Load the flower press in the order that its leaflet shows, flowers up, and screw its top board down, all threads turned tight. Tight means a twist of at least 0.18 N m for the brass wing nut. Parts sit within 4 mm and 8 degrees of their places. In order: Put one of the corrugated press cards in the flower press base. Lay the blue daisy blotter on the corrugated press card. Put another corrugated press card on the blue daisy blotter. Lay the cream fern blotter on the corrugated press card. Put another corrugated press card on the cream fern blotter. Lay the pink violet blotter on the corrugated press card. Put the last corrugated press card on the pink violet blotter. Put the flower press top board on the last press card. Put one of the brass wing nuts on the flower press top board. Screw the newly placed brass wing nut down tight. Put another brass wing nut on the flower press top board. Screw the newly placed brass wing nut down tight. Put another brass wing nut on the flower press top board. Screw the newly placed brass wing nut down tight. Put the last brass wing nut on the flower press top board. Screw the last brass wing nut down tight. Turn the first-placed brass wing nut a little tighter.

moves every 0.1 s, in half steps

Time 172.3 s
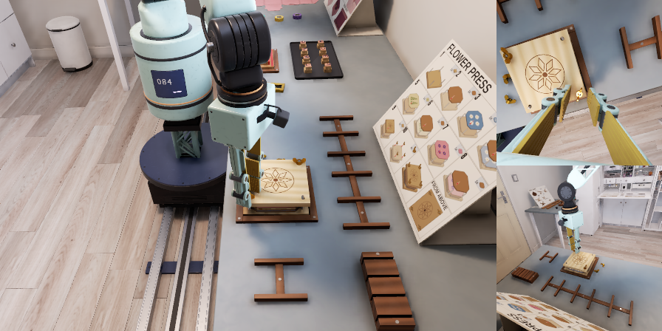C541 R492648405500600500463500407038e459494495

R500500500500420500500
R500500500500418500500
R498500500500418500500
R502500500500418500500
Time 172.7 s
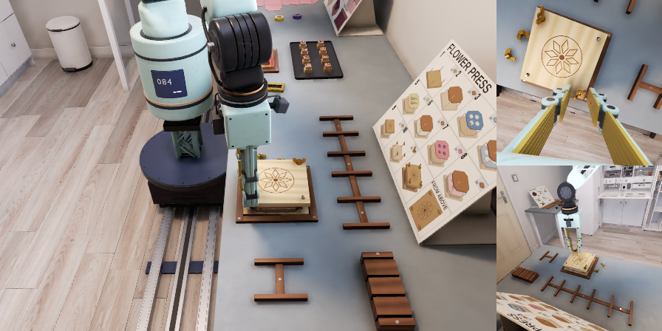C541 R492648405500600500524500403038e459494495

R500500500500420500500
R500500500500418500500
R500500500500418500500
R500500500500418500500
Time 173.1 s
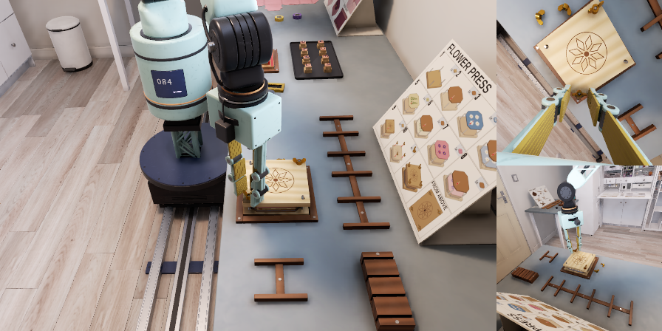C541 R492648405500600500576500436038e459494495

R500500500500420500500
R500500500500420500500
R500500500500418500500
R500500500500418500500
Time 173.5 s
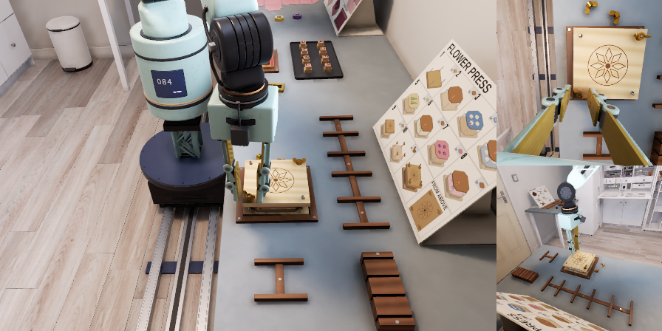C541 R492648405500600500600500493038e459494495

R500500500500438500500
R500500500500470500500
hold
hold
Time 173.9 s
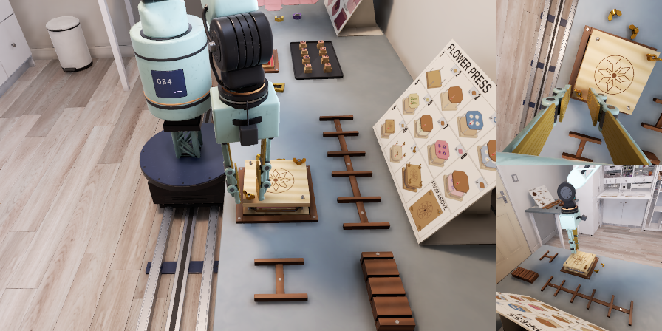C541 R492648405500600500599500514038e459494495

hold
R500500500500502500476
R500500500500504500500
R500500500500504500500
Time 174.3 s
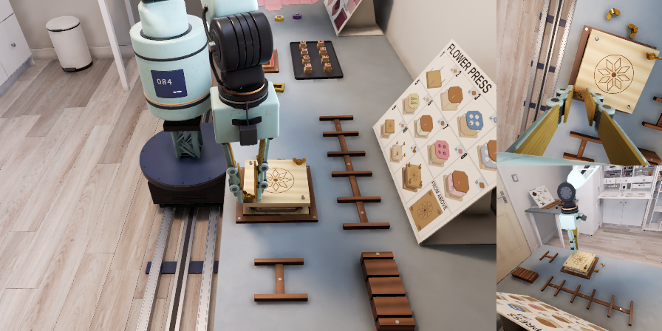C541 R492648405500600500599500512022e459494495

R500500500500510500500
R500500500500538498500
R500500500500566498500
R500500500500578500500
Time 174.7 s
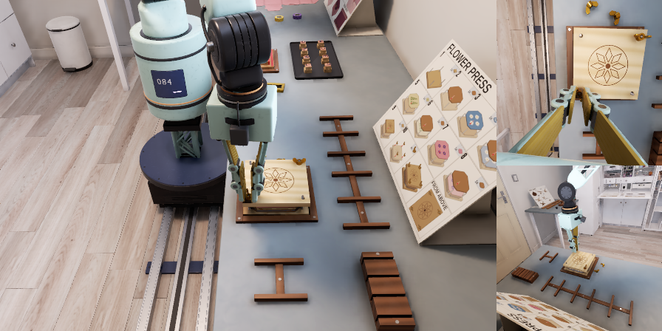C541 R492648405500600500599500485015e459494495

R500500500500582500500
R500500500500582500500
R500500500500582500500
R500500500500580500500
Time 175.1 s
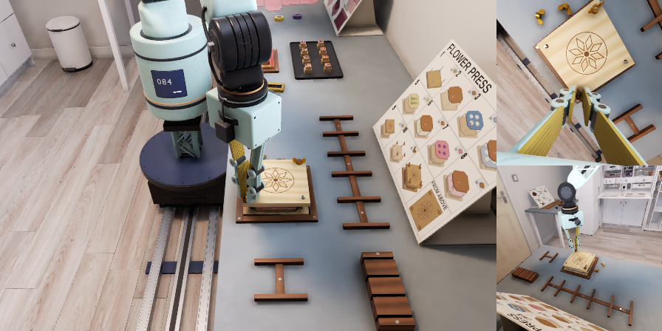C541 R492648405500600500566500425015e459494495

R500500500500580500500
R500500500500580500500
R500500500500580500500
R500500500500580500500
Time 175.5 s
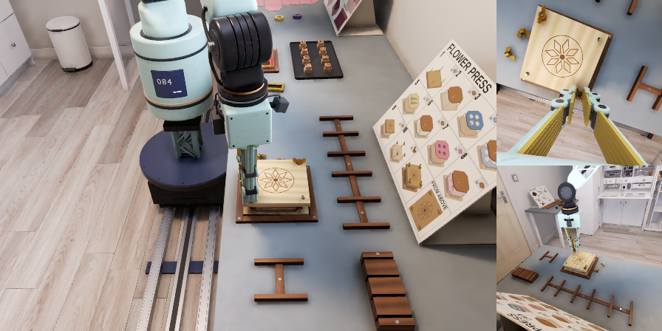C541 R492648405500600500511500401015e459494495

R500500500502582500500
R500500500502580500500
R500500500500580500500
R500500500498582500500
